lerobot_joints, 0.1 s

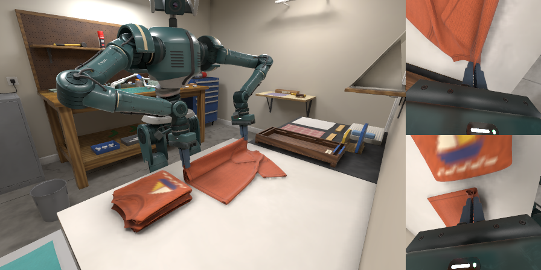R joints 51 56 -91 126 -140 74 -12, 336 -203 72, 21 0 -98, -98 1 -21, 4. L joints 81 49 -125 125 -136 61 3, 338 197 71, 21 0 -98, -98 0 -21, 4. Torso joints 500. Base. Camera 821 -625 430, -65 68 -35, 72 69 1
{"right_j1.pos": 50.8, "right_j2.pos": 56.2, "right_j3.pos": -90.5, "right_j4.pos": 125.6, "right_j5.pos": -140.1, "right_j6.pos": 73.9, "right_j7.pos": -12.3, "right_grip.pos": 4, "left_j1.pos": 80.7, "left_j2.pos": 48.9, "left_j3.pos": -124.9, "left_j4.pos": 124.8, "left_j5.pos": -136.1, "left_j6.pos": 61.0, "left_j7.pos": 3.0, "left_grip.pos": 4, "t1.pos": 500.1, "forward.pos": 0.0, "left.pos": 0.0, "turn_left.pos": 0.0}

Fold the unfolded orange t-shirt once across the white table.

{"right_j1.pos": 47.5, "right_j2.pos": 56.7, "right_j3.pos": -92.4, "right_j4.pos": 126.9, "right_j5.pos": -146.7, "right_j6.pos": 72.7, "right_j7.pos": -9.1, "right_grip.pos": 5, "left_j1.pos": 77.0, "left_j2.pos": 49.0, "left_j3.pos": -126.1, "left_j4.pos": 126.1, "left_j5.pos": -143.6, "left_j6.pos": 62.0, "left_j7.pos": 7.5, "left_grip.pos": 0, "t1.pos": 501.6, "forward.pos": -0.2, "left.pos": 0.0, "turn_left.pos": 0.0}
